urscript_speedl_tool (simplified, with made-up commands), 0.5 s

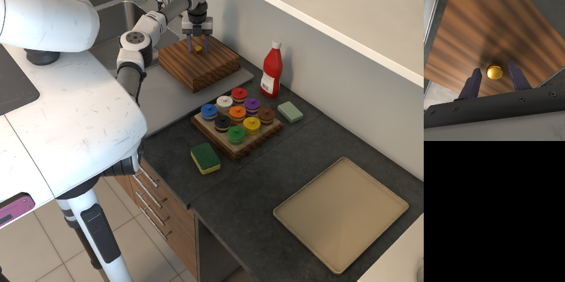R -46 851 1242, 1 100 -1, 100 -1 -2, 52. Base. Camera 951, 1 75 67, 100 -1 0

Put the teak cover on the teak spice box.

speedl(in_tool([0.000, 0.000, 0.010, 0.00, 0.00, 0.00]), a=5)
rq_move(255)
set_base([0.000, 0.000, 0.000])
